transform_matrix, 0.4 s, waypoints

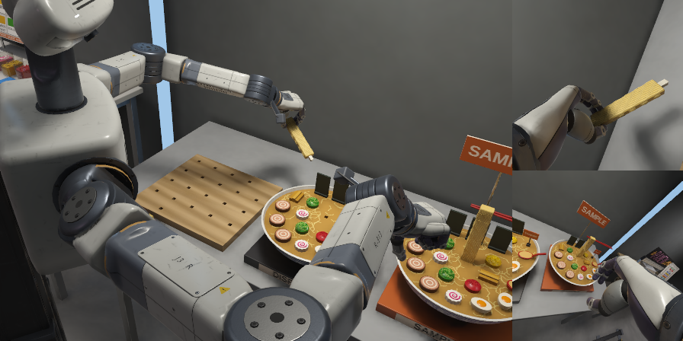R 580 -329 311, 21 2 -98, 97 9 21, 35, tips 15 22 125, 24 72 125, 7 71 125, -10 40 66, -22 39 60. L 704 356 204, 22 36 -91, -97 1 -23, 24, tips 14 -27 124, 24 -66 126, 7 -66 125, -10 -43 56, -22 -41 51. Base. Camera 44 -757 888, 36 74 -56, 91 -42 3
right matrix: -0.093 0.973 0.212 0.580 0.996 0.091 0.020 -0.329 0.000 0.213 -0.977 0.311; gripper: 0.035; thumb: 0.015 0.022 0.125; index: 0.024 0.072 0.125; middle: 0.007 0.071 0.125; ring: -0.010 0.040 0.066; little: -0.022 0.039 0.060
left matrix: 0.069 -0.974 0.217 0.704 -0.934 0.013 0.357 0.356 -0.350 -0.228 -0.909 0.204; gripper: 0.024; thumb: 0.014 -0.027 0.124; index: 0.024 -0.066 0.126; middle: 0.007 -0.066 0.125; ring: -0.010 -0.043 0.056; little: -0.022 -0.041 0.051
base: 0.000 0.000 0.000

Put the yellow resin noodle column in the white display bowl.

right matrix: -0.093 0.973 0.212 0.580 0.996 0.091 0.019 -0.328 0.000 0.213 -0.977 0.311; thumb: 0.015 0.021 0.125; index: 0.024 0.071 0.125; ring: -0.010 0.040 0.065; little: -0.021 0.039 0.059
left matrix: -0.043 -0.922 0.386 0.693 -0.795 0.265 0.546 0.299 -0.605 -0.283 -0.744 0.289; gripper: 0.010; thumb: 0.017 -0.051 0.117; index: 0.022 -0.053 0.122; middle: 0.006 -0.055 0.120; ring: -0.010 -0.044 0.055; little: -0.021 -0.041 0.051
